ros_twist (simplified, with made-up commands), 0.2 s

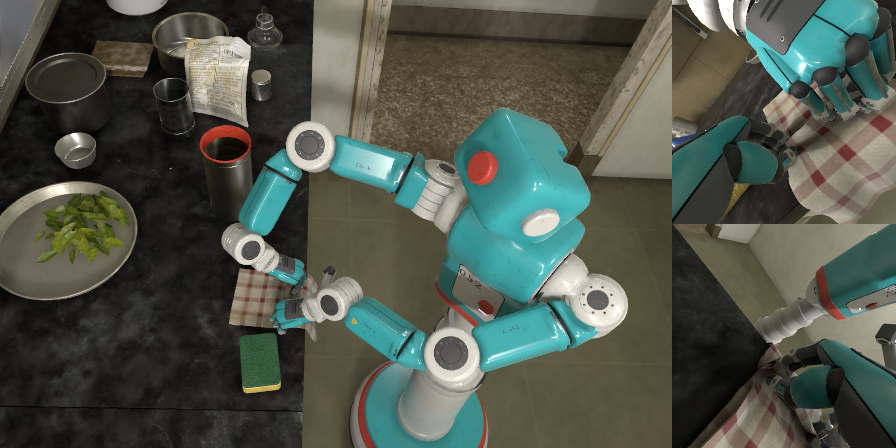R 248 -288 10, -3 2 -100, -71 71 3, 0, tips 11 27 81, 16 37 83, 4 36 82, -8 33 81, -18 33 72. L 306 -235 9, -7 -14 -99, -71 71 -5, 0, tips 12 -32 78, 14 -41 83, 3 -39 81, -8 -36 80, -18 -37 73. Camera 657 142 1004, -46 -38 -80, -70 71 7

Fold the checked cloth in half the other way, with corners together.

right_twist: {linear: {x: -0.001, y: -0.001, z: 0.008}, angular: {x: 0.00, y: 0.00, z: 0.00}}
right_gripper: {position: 0.000}
right_thumb: {thumb_x: 0.000, thumb_y: 0.000, thumb_z: 0.000}
right_index: {index_x: 0.000, index_y: 0.000, index_z: 0.000}
right_middle: {middle_x: 0.000, middle_y: 0.000, middle_z: 0.000}
right_ring: {ring_x: 0.000, ring_y: 0.000, ring_z: 0.000}
right_little: {little_x: 0.000, little_y: 0.000, little_z: 0.000}
left_twist: {linear: {x: 0.001, y: 0.000, z: 0.008}, angular: {x: 0.00, y: 0.00, z: 0.00}}
left_gripper: {position: 0.000}
left_thumb: {thumb_x: 0.000, thumb_y: 0.000, thumb_z: 0.000}
left_index: {index_x: 0.000, index_y: 0.000, index_z: 0.000}
left_middle: {middle_x: 0.000, middle_y: 0.005, middle_z: 0.001}
left_ring: {ring_x: 0.000, ring_y: 0.000, ring_z: 0.000}
left_little: {little_x: 0.000, little_y: 0.000, little_z: 0.000}
